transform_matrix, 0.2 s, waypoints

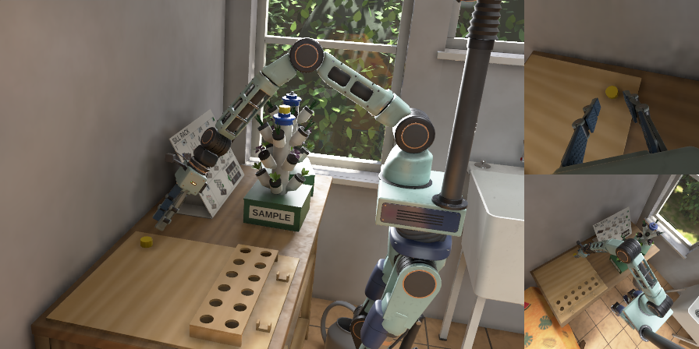R 710 174 92, 49 29 -82, 51 -86 0, 54. Base. Camera 128 1473 790, 20 -91 -36, -97 -23 5
matrix: 0.708 0.506 0.493 0.710 0.413 -0.862 0.292 0.174 0.573 -0.003 -0.820 0.092; gripper: 0.054
base: 0.000 0.000 0.000

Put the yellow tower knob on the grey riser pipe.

matrix: 0.708 0.506 0.493 0.711 0.413 -0.862 0.292 0.175 0.573 -0.003 -0.820 0.088
